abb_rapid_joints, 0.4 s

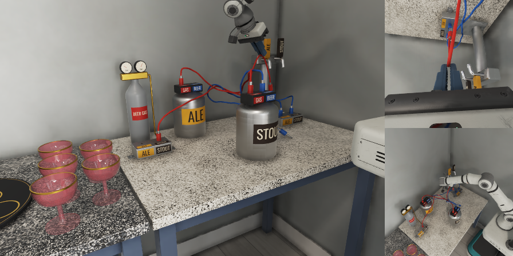R joints -21 39 80 -42 73 108, 674 77 324, 14 -64 -76, 95 31 -8, 5. Torso joints 550. Camera -240 733 375, 89 -34 -31, -37 -93 -4
MoveAbsJ [-20.6,38.7,80.2,-42.4,73.3,108.1], vmax, fine, tool0;
g_MoveTo 5.3;
Set_torso [549.9];

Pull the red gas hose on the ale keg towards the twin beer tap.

MoveAbsJ [-18.3,41.1,78.3,-38.6,83.2,119.0], vmax, fine, tool0;
g_MoveTo 5.5;
